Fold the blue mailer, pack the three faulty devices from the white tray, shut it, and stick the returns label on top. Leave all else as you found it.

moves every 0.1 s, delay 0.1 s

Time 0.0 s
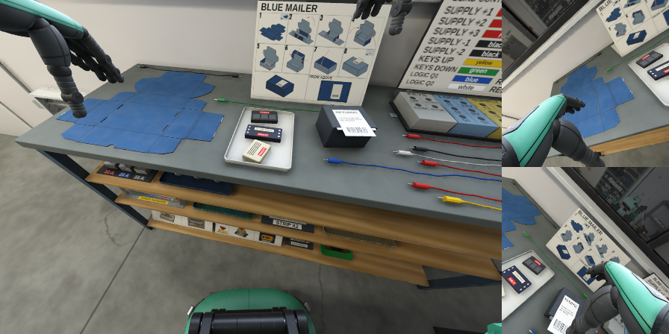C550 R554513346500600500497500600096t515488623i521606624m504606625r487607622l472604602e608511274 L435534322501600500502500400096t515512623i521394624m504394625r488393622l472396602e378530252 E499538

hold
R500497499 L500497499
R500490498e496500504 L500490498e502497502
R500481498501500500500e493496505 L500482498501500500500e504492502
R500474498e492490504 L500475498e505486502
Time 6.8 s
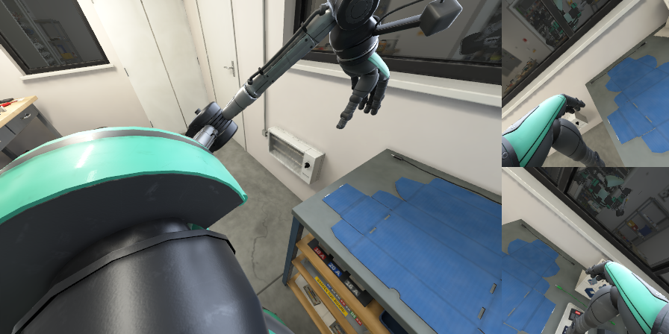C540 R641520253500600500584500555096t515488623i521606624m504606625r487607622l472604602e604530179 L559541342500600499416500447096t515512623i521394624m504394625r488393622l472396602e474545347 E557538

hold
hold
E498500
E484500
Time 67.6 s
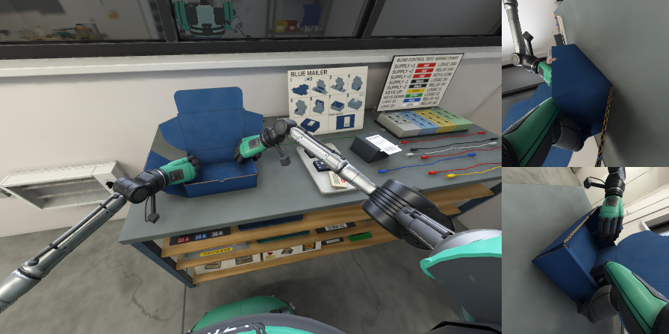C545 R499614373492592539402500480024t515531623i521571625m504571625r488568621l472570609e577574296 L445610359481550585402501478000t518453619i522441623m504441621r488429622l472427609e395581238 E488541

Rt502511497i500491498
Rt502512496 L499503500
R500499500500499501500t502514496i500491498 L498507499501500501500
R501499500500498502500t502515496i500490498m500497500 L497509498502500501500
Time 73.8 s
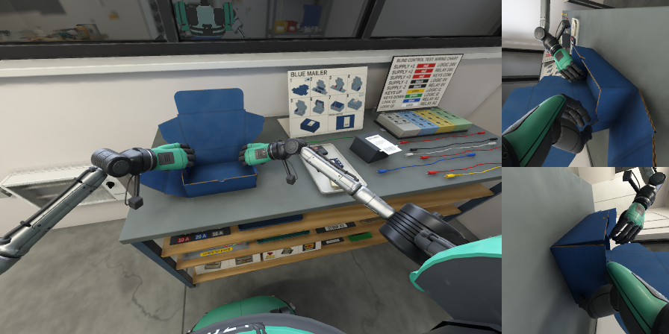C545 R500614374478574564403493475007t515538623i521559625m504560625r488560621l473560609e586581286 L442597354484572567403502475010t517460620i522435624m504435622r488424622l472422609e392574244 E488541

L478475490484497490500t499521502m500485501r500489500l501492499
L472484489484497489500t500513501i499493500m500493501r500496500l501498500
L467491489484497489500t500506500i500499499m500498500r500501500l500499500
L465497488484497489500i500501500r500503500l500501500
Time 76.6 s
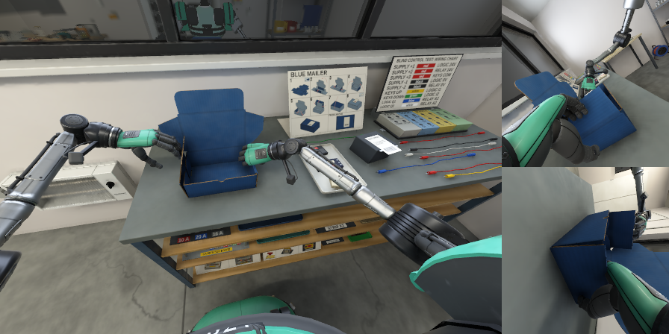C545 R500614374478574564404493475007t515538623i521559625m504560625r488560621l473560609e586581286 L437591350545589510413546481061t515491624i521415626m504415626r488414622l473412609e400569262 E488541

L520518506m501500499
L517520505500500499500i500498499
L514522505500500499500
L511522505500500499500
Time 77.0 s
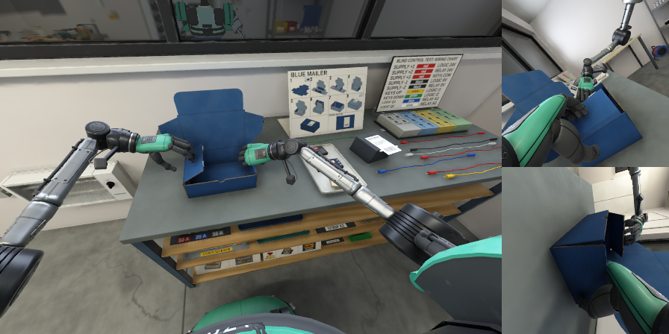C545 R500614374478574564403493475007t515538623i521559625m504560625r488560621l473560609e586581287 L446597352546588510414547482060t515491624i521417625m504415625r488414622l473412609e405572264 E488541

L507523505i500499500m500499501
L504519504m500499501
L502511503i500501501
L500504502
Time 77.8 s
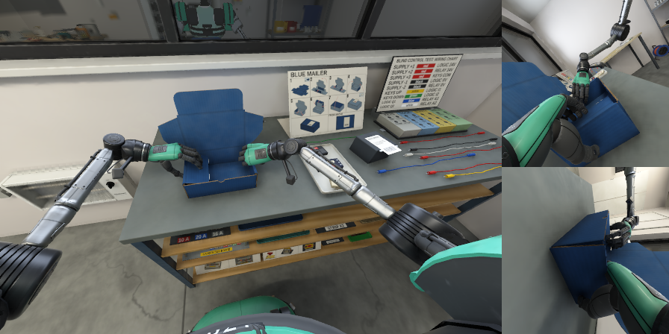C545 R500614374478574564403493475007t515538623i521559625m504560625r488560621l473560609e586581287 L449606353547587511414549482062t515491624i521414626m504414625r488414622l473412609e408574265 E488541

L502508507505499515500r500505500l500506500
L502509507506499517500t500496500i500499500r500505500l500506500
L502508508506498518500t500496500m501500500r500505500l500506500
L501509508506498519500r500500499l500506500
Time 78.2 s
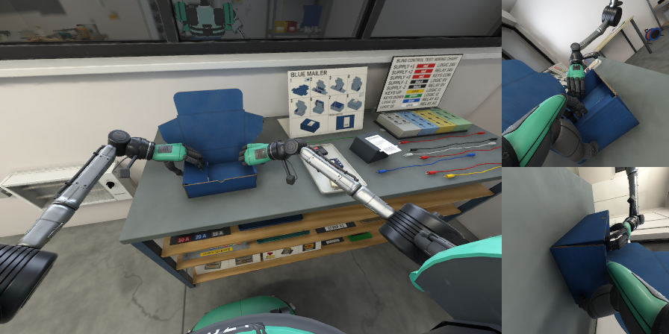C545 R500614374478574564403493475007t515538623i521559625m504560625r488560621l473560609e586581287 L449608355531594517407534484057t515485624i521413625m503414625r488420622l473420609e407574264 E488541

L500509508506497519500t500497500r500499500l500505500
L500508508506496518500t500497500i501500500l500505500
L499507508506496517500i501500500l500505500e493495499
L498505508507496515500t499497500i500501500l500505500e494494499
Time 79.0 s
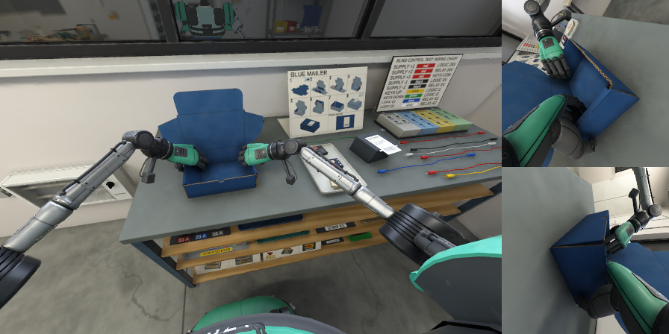C545 R500614374478574564403493475007t515538623i521559625m504560625r488560621l473560609e586581287 L447613361485592536403494476051t515478624i521410625m504414625r488420622l473434609e403571263 E488541

L495500502502501497500t500497500l500505500
L495500500501502496500l500499500
L495500500501502496500t500497500
L494501500500502496500
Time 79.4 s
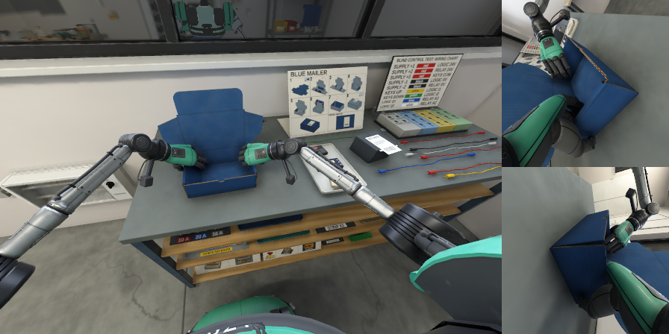C545 R500614373478574564403493475007t515538623i521559625m504560625r488560621l473560609e586581286 L445612361488591540403496478048t515475624i521410625m504414625r488420622l472436610e401572261 E488541

L495501501500502495500t500497500
L496501501500502495500l500502500
L497500501501501495500t500498500l500502500
L497500501501501495500t500498500
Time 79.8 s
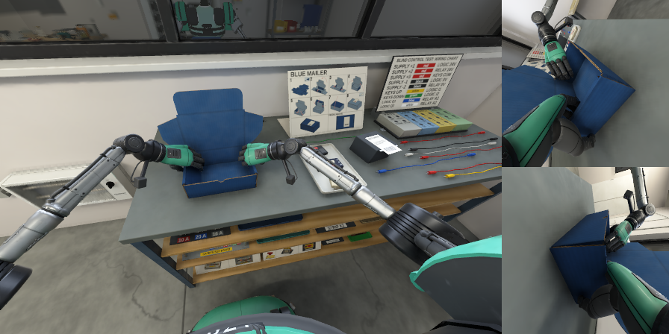C545 R500614373478574564403493475007t515538623i521559625m504560625r488560621l473560609e586581286 L444613361494591541402503481045t515472624i521410625m504413625r488420622l472432610e401573260 E488541

L498500501500501496500t500498500
L498500501500501497500t500498500
Lt500498500
L498500501500500498500l500502499
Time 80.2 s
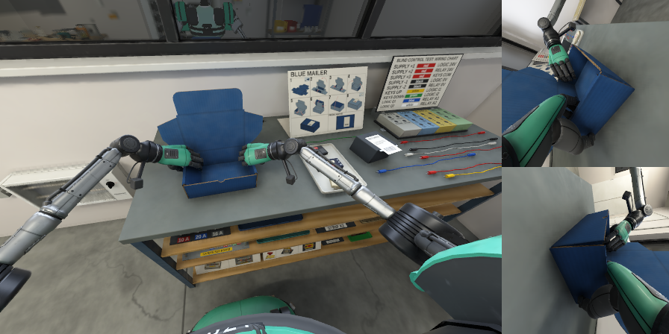C545 R500614373478574564403493475007t515538623i521559625m504560625r488560621l473560609e586581286 L444612360500591542402508483043t515470624i521410625m504413625r488420622l472432610e401573259 E488541

L498500501t500498500
hold
L498500501l500501500
Lt499499500
L498501501t499498500
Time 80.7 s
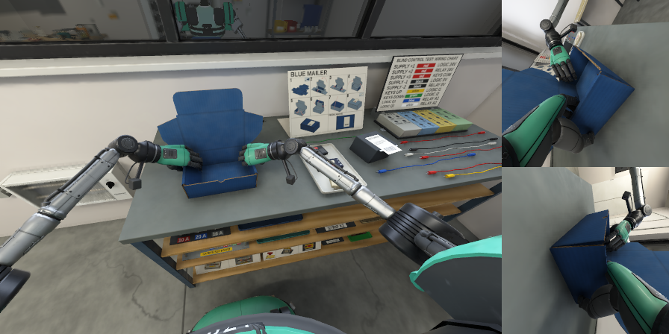C545 R500614373478574564404493475007t515538623i521559625m504560625r488560621l473560609e586581286 L443612360501590543402509483041t516467624i521409625m504413625r488420622l472432609e400573258 E488541

L498501501
L497501501t500498500l500501500
Lt500498500
Lt500498500
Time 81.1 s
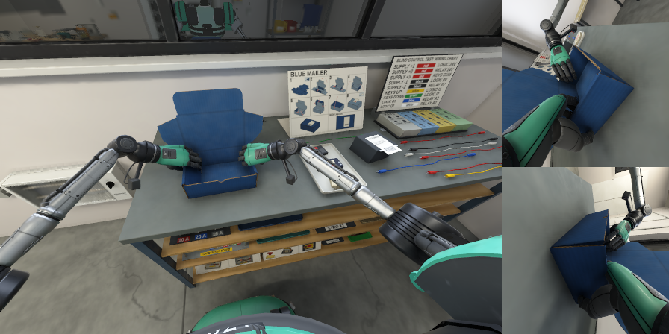C545 R500614373478574564403493475007t515538623i521559625m504560625r488560621l473560609e586581286 L443612360501590543402509483038t515465624i521409625m504413625r488419622l472430610e400573258 E488541

Lt500498500
Lt500498500
Lt500498500
Lt500498500
Lt500498500
Lt500498500
Lt500499500
Lt501489495i500509500m500504499r500498500l500485500
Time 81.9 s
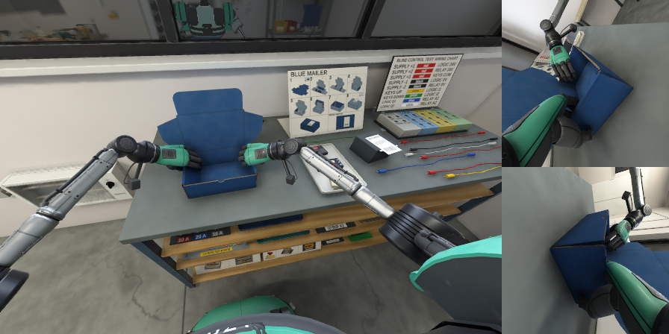C545 R500614373478574564403493475007t515538623i521559625m504560625r488560621l473560609e586581286 L443612360501590543402509483035t515461624i521409625m504413625r488419622l472430610e400573258 E488541

Lt503475487i499518500m500509499
Lt505465479i499525498m500513498r500501500
Lt505470482m500509499r500504499l501499500
Lt506471483i500519497m500508498r500506499
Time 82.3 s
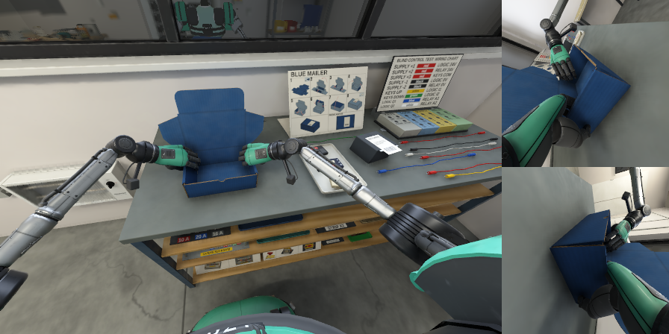C545 R501614373478573564404493475007t515538623i521559625m504560625r488560621l473560609e586581286 L442612360501591543402509483019t515453621i521418625m504419625r488418622l472416610e400573258 E488541

Lt506472484r500506499l500501500
Lm500509498r500502500
Li499519497m500508499r500499500
Lr500498500
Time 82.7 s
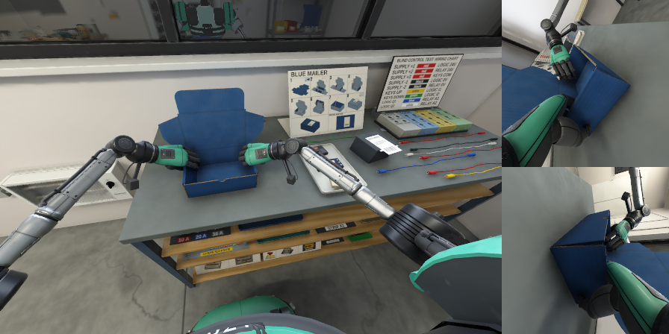C545 R501614373477574564404493474007t515538623i521559625m504560625r488560621l473560609e586581286 L442612360501590543402509483017t515452621i521419625m504421624r488422621l473417610e400573258 E488541

Lt506471483i499518497m500508499r500505500
hold
Lt506471483i500517497m500508499
Lr500499500
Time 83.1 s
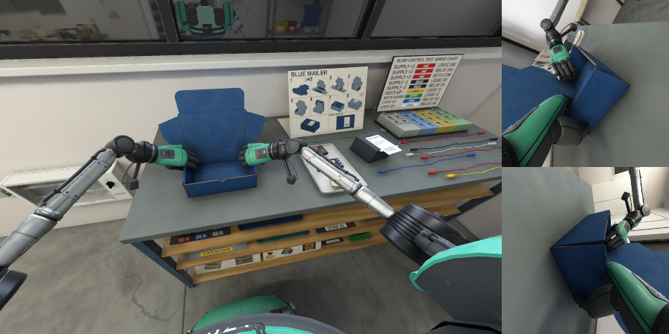C545 R501614373477573564404493474007t515538623i521559625m504560625r488560621l473560609e586581286 L442612360501590543402509483012t515451621i521424625m504424624r488425621l472417610e400573258 E488541

Lr500497500
Lt505469483i499515496m500507498r500505499
Lm500507498r500505499
Lt506470484i499513497m500507498r500505499
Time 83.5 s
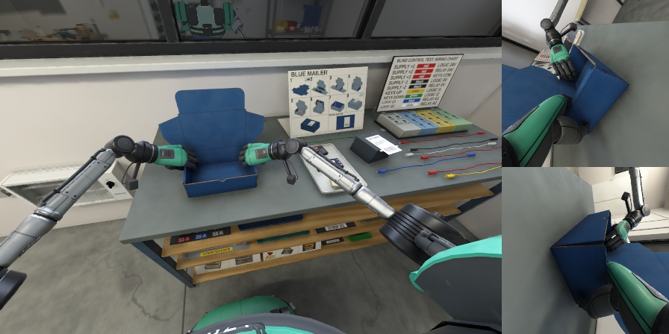C545 R501614374477573564404493474007t515538623i521559625m504560625r488560621l473560609e586581286 L441612360501590543402509482004t515447621i521429624m504428624r488425621l472417610e400573258 E488541

Lr500504500
Lt507470482
hold
L505501501505501501500
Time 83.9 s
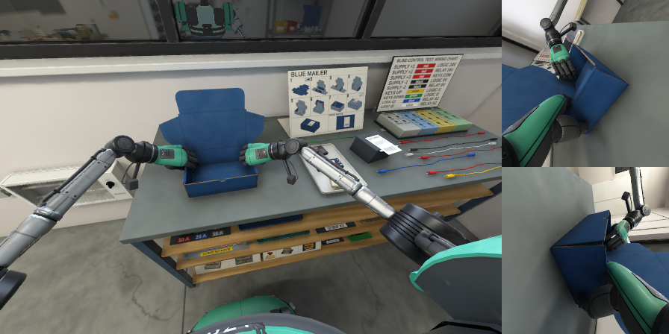C545 R501614374478573564404493475007t515537623i521559625m504560625r488560621l473560609e586581286 L441612360500591542402509482003t514447622i521429625m504428624r487427621l472417610e400573258 E488541

L504502499512501502500
L503503498515501503500r500503499
L501503498516501503500i500514496
L500502499516501503500t506471482
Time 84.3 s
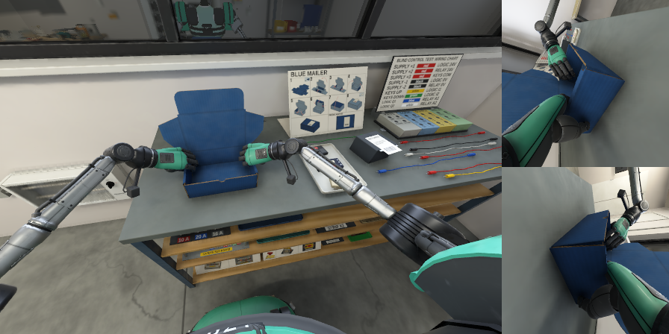C545 R501614373478573564404493475007t515537623i521559625m504560625r488560621l473560609e586581286 L441613360497584553402507483003t515446622i521428625m504428624r487427622l472417610e398575253 E488541

L499503499516500503500t505471482
L499503499512501503500
L499504499t501471482r501504499
hold
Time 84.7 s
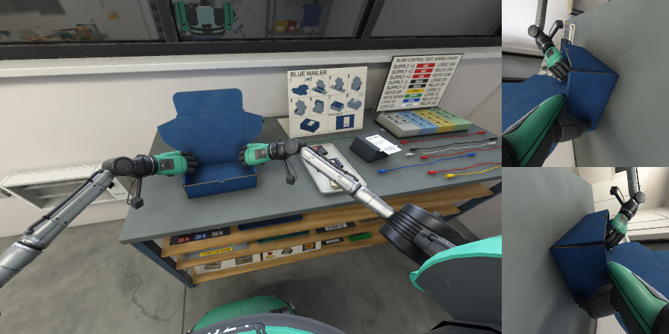C545 R500614373478574564403493475007t515538623i521559625m504560625r488560622l473560609e586581286 L440612360493574567402506483004t519446622i522428625m505428624r487427621l472417610e396577247 E488541

L500505500505502500500t499472483
hold
Lt498475485i499513497m500506498
L499507500t496482491i499509498m500504499
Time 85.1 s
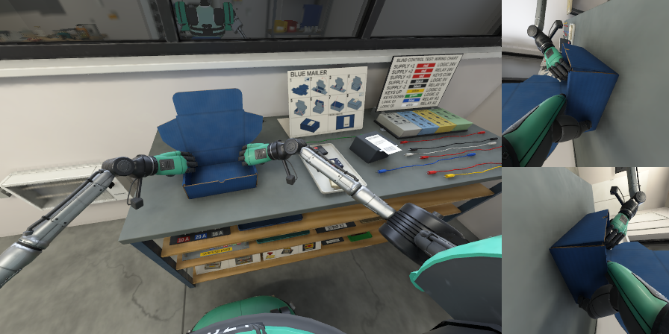C545 R500614373478574564404493475007t515538623i521559625m504560625r488560622l473560609e586581286 L440612360493574566402506483004t519446622i522428625m505428624r488427621l472417610e396577247 E488541

L499510500t494491495i499504499m500502499r500502499l500499500
L499511500t495494497i499502500m500501500
L499512500t495496498i499500500m499500500r500501500
L499513500t499493497m499499500l500499500
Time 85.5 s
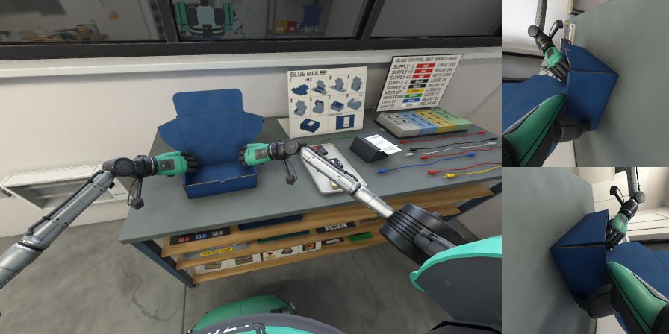C545 R500614374478573564404493475007t515538623i521559625m504560625r488560622l473561609e585581287 L440612360493574567402507483006t517448623i521427625m505427624r488427621l472416610e396578247 E488541

Lt499495497i500499500
L499514499t499496498m500499500r500501500l500499500
Li500499500l500499500
Lt499497499
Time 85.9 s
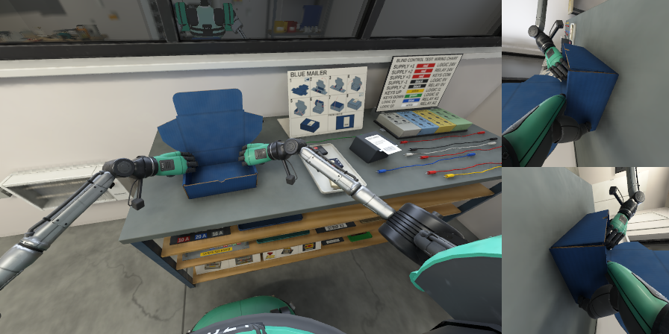C545 R500614374478574564404493475007t515538623i521559625m504560625r488560622l473561609e585581287 L440612360494574567402507483008t517449623i521426625m504426624r488427621l472414610e396578247 E488541

Ll500499500
Lt499497499
Lm500499500l500499500
Lt499498499
Li500499500l500499500
hold
Ll500499500
R501513501t500504499 Lt499497499l500499500
R501510501504498500500t500501500i500499500r500499500 L499510500t500499500r500501500
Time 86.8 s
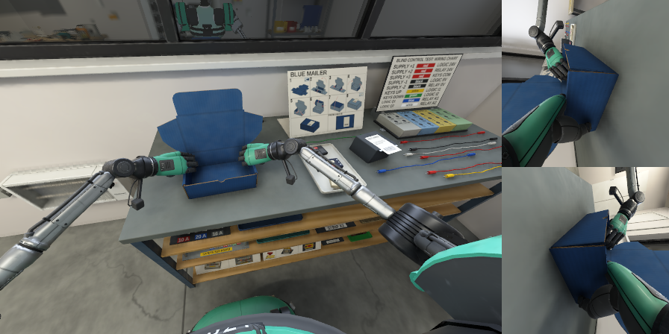C545 R500614374478573564404493475007t515538623i521559625m504560625r488560622l473561609e585581287 L440612360494573568402508483010t517449623i521424625m504425624r488427621l472411609e396578246 E488541

R500505500t500499500i500501500m500501500r500501500l500501500 L500506500504502503500t500501500r500499500
R499501500504497500500t500499500i500501500l500502500 L501502500i500499500m500498500
R499498500504496500500t500498500i500502500m500502500r500503500l500503500 L501498500t500502500i500498500m500497500r500498500l500498499
R499498500t500498500i500503500m500503500r500503500l500503500 L501498499504502502500t500503500i500497500m500497500r500497500l500497499
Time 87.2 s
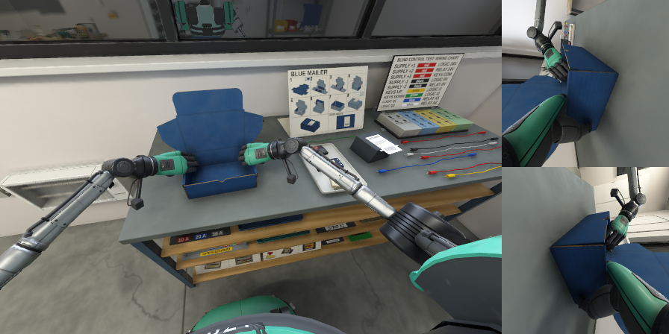C545 R500613373477573565404494472010t515536624i521560625m504561625r488561622l473562609e586580286 L440611360493573568402506484012t517451623i521423625m504424624r488426622l472412610e396577245 E488541

R500497499t500494500i500506500m500506500r500506500l500506500 L501497499503501501500t499507500i500494500m500495500r500494500l499494498
R500487497499501500500t500488500i500511500m500510500r500510500l500512500 L502487497499500500500t498521501i500487500m500490500r500490500l499490496
R501474495495502499500t500483500i500516500m500514500r500511500l500515500 L502474495495499499500t498530502i500485501m500489501r500490500l500492496
R501464493493502498500t500481500i500518500m500516500r500513500l500514500 L502463494493498499500t499525501i500493500m500493501r500494500l500493497
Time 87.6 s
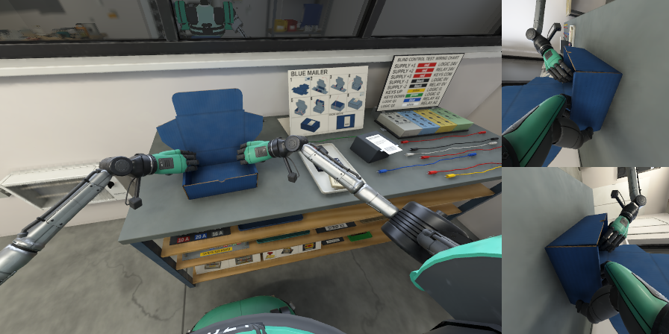C545 R500609372477573565404495472028t515527624i521569625m504570625r488570622l473572610e587580286 L441608359493573568401505484036t516465624i521412625m504415625r488417622l472405607e395577245 E488541

R502461492492503497500t500486500m500512500r500513500l500512499 L501461493492497499500t499515500i500501500m500499500r500499500l500496498
R507464491490506497500 L498463489490494498500i500505500m500503500r500503500l500498499
R514469491488509497500 L494469485488490497500i500504500m500504500r500504500l500501500
R519478491487512497500 L490478483487487497500i500504500m500504500r500505500l500501501
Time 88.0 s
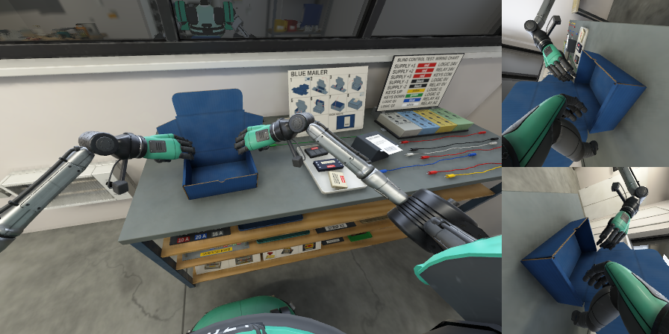C545 R502595368483581556402495478059t515510624i521584625m504584625r488584622l473586609e589574290 L440593354491581558403505477058t515485625i521411625m504413625r488416622l473403606e392571247 E488541

R522485492488514497500 L488486482487486497500i500504500m500504500l499501501
R523491493488515497500 L486491482488485497500i500505500m500504500l499501501
R525492495489516498500 L486492483489485496500i500505500m500504500l500503501
R527495496490516499500 L486491484489485495500i500504500m500503500l500503501
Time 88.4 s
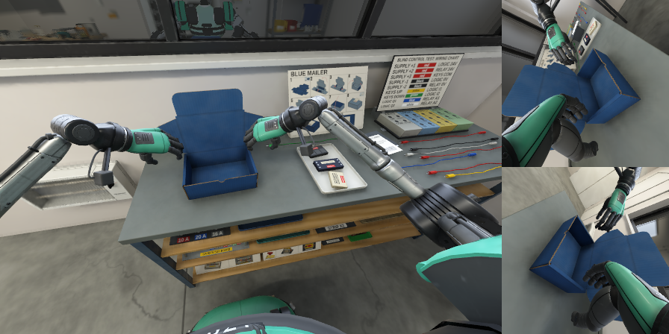C545 R512589365497590543400497499060t515510624i521585625m504584625r488585622l473587609e593569290 L435587346484590540410503457053t515485625i521416625m504418625r488420622l472406607e388567246 E488541

R528497497491517500500 L486491484489485494500i500503500m500502500l500503501
R530501500492518501500 L485490485490485493500i500502500l500503501
R531503502494518502500 L484490485491485492500l500504501
R531504504495518502500 L485490486491485491500l500504501
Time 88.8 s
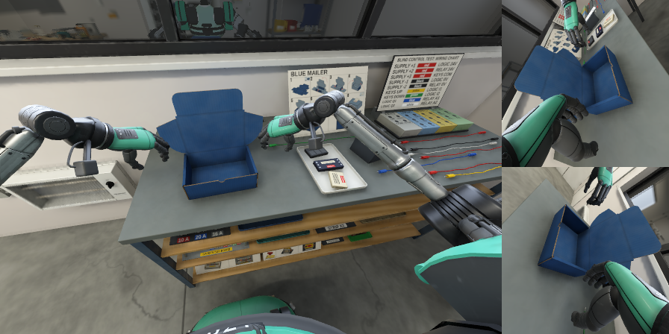C545 R525588364505595531403497524060t515510624i521585625m504584625r488585622l473587609e599567287 L429583339486597522421503438050t515485625i521420625m504420625r488420622l472410609e385563243 E488541

R531505505496518503500 L485491487492485491500l500504500
R532506505497518503500 L484490487492485491500l500504500
R533506505497518503500 L484490487492485491500l500504500
R532506505497519503500 L485490487492486490500l500503500
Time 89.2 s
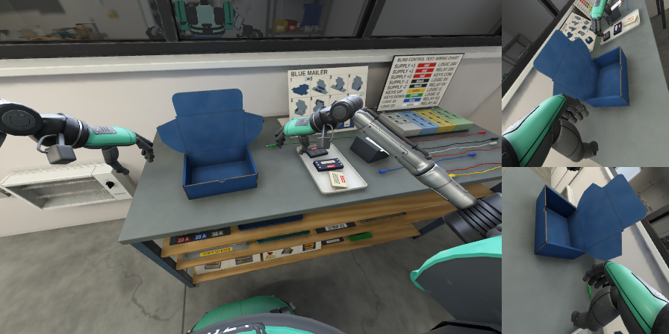C545 R538591365508597524413495549060t515510624i521585625m504584625r488585622l473587609e606565281 L423579333496600508437504422050t515485625i521420625m504420625r488420622l473416609e382560238 E488541

R532506505497519503500 L485491487492486490500
R532506505497518503500 L484491487492485491500
R532506505496518503500 L484491487493486491500
R533506505496518503500 L490494491495491494500
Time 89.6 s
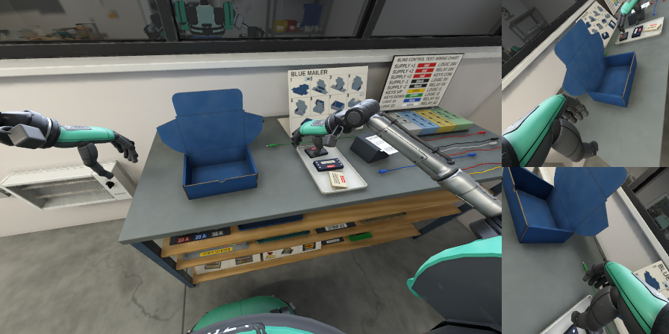C545 R552593367508598516429494570060t515510624i521585625m504584625r488585622l473587609e612562276 L417575327509600498456502410050t515485625i521420625m504420625r488420622l473418609e379557232 E488541

R533506505497518503500
R533506505497519503500 L500499500
R533507505496519503500
R532506505496518503500 L500500500
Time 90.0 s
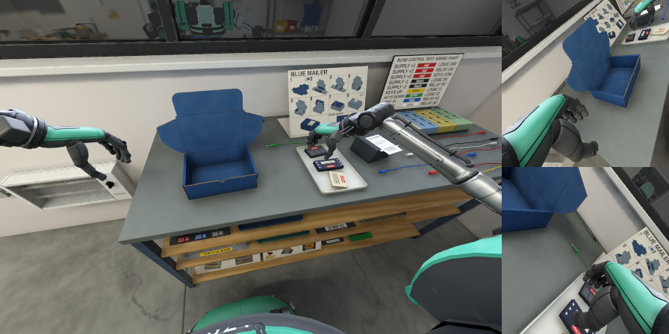C545 R565596369507599509451495587060t515510624i521585625m504584625r488585622l473587609e615559272 L415574325514599495460501408050t515485625i521420625m504420625r488420622l473418609e378555229 E488541

R532506505497518502500 Le499496499
R531505505497518502500
R530505504497517503500
R519504502498511502500
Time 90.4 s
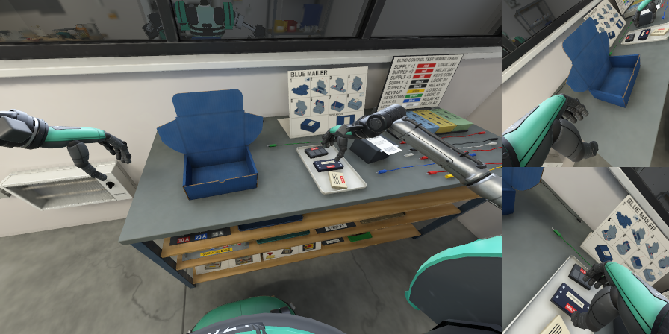C545 R578599371504600502475499597060t515510624i521585625m504584625r488585622l473587609e617558270 L415575325513599495460501408050t515485625i521420625m504420625r488420622l473418609e378554229 E488541

R507501501
hold
hold
hold
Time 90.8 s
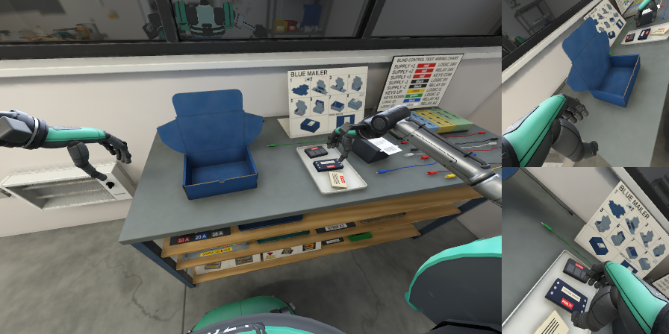C545 R582600372503600501482500598060t515510624i521585625m504584625r488585622l473587609e617557269 L415575325513599495460501408050t515485625i521420625m504420625r488420622l473418609e378554229 E488541

hold
L500499498
hold
hold
L500500499
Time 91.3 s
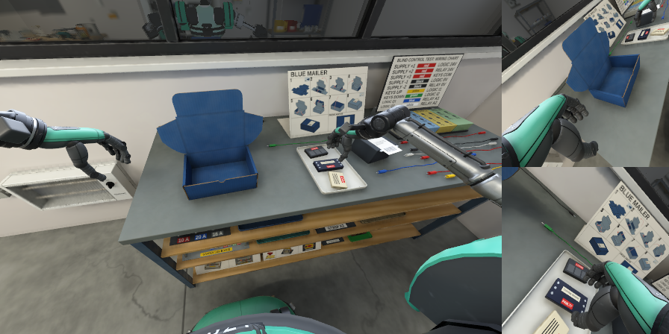C545 R582600372503600501482500598060t515510624i521585625m504584625r488585622l473587609e617557269 L415574325513599495460501408050t515485625i521420625m504420625r488420622l473418609e377554229 E488541

hold
hold
R498511502500500501500i500499500
R496523504499499502500
R495529504
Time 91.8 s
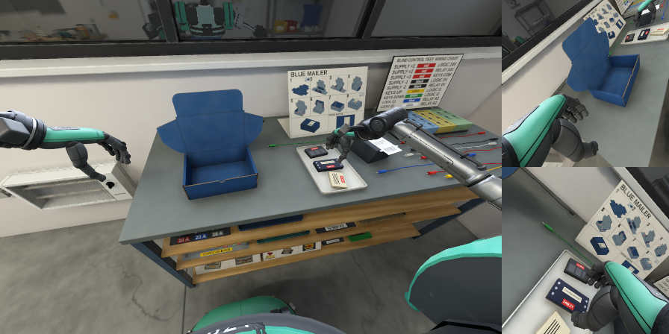C545 R581603372502600501482500598059t515510624i521584625m504584625r488585622l473587609e617558269 L415574325513599495460501408050t515485625i521420625m504420625r488420622l473418609e377554229 E488541

R496526503500500501500
R498522502500500501500
R500518500
R500517500
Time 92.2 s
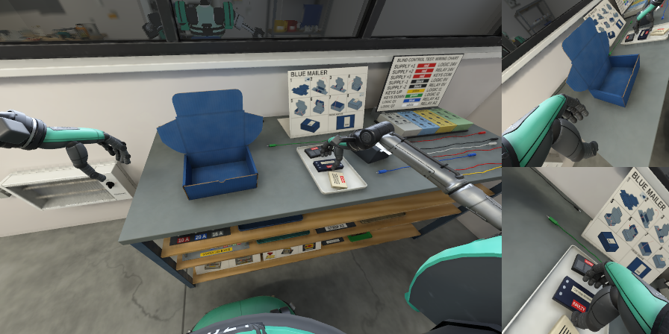C545 R580613373500600500481500598059t515510624i521584625m504584625r488585622l473587609e614563270 L415575324513599495460501408050t515485625i521420625m504420625r488420622l473418609e377554228 E488541

R500515500
R500516499t500501501i500500501
Rt500502501
R501516499
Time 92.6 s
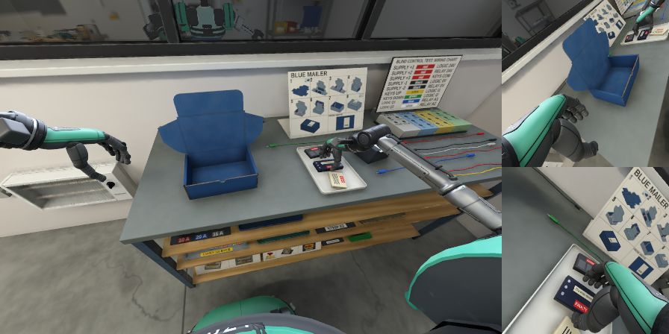C545 R580614375500600499481501598060t514509624i521584625m504584625r488585622l473587609e613565272 L415575325514599495460501408050t515485625i521420625m504420625r488420622l473418609e378554229 E488541

Rt501502501
R501515498
R501512498t502503501
R501508499
R501505499t502502501
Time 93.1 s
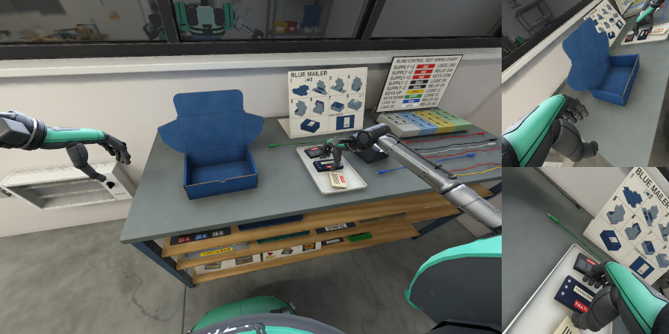C545 R580614374500600498481502598059t514509624i521584626m504584625r488585622l473587609e613565272 L415575325514599495460501408050t515485625i521420625m504420625r488420622l473418609e378554229 E488541

R501502500
R500502502
R499503504
R499504505
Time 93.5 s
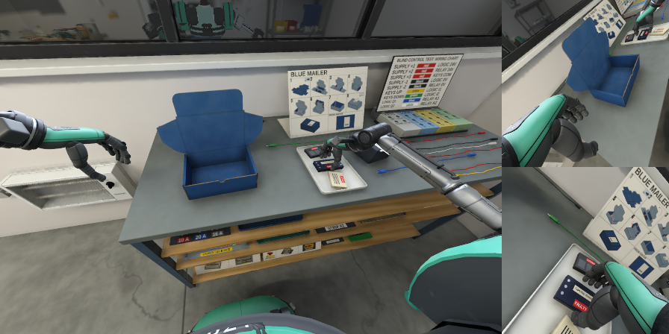C545 R580614374500600499481501598060t515509625i521584626m504584625r488585622l473587609e613565271 L415574325513599495460501408050t515485625i521420625m504420625r488420622l473418609e377554229 E488541

R499506505
R499509504 L500500501
R499510503t502504500
R500509503t503503500
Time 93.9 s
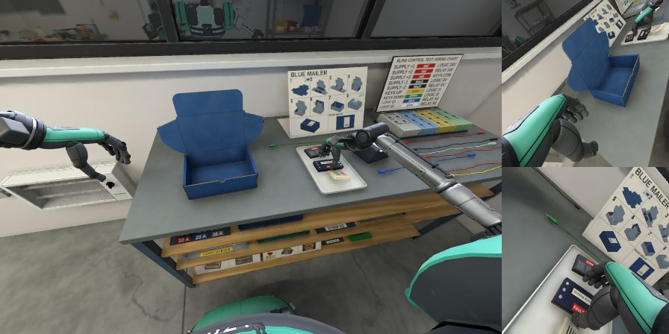C545 R579615376500600499481501598059t514510625i521584626m504584625r488585622l473587609e612566272 L415574325513599495460501408050t515485625i521420625m504420625r488420622l473418609e377554229 E488541

R500511502
hold
R500507502
Rt499500500
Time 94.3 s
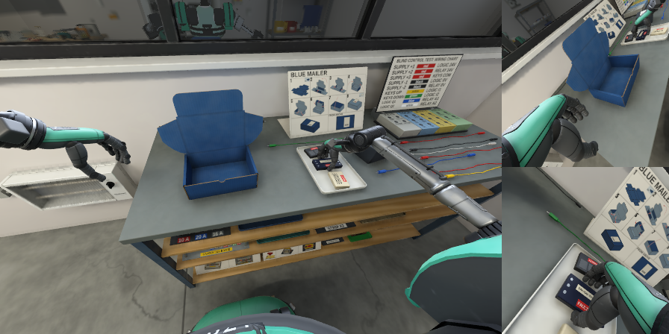C545 R579617376500600499481501598058t516511625i521584626m504583625r488585622l473587609e611567273 L415574325513599495460501408050t515485625i521420625m504420625r488420622l473418609e377554229 E488541

R500502500t499498500
hold
Rt499498500
Rm500501501
hold
Rt500502500i500498500m500498501r500497500l500496500
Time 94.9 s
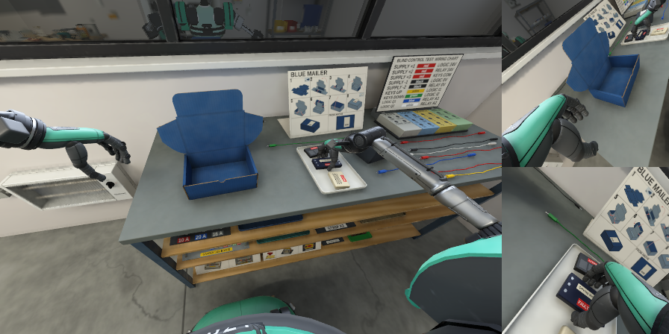C545 R579617377500600501481499598059t515510625i521584626m504583625r488585622l473587609e611567273 L415574325513599495460501408050t515485625i521420625m504420625r488420622l473418609e377554229 E488541

Rt500504500i500496500m500495500r500495500l500493500
Rr500495500
Rt500504500i500496500m500495500r500495500l499494500
Rt500504500i500495500m500495500r500495500l499494500
Rt500499500m500495500r500495500l500494500
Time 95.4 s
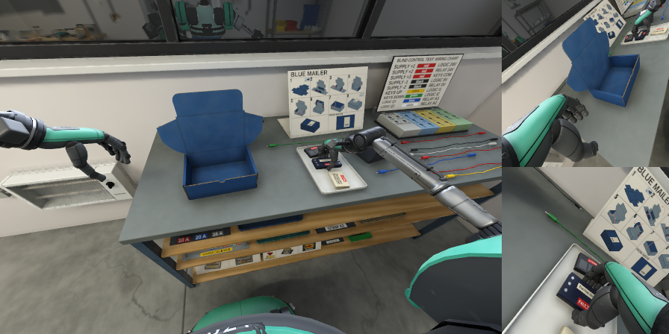C545 R579617377500600501481499598051t515513625i521581626m504579625r488579622l473579609e611567272 L415574325513599495460501408050t515485625i521420625m504420625r488420622l473418609e377554229 E488541

Ri500495500m500499500r500495500l500494500
Ri500494500r500495500l500494500
Ri500494500m500501500r500499500l500495500
Ri500493500r500501500l500495500
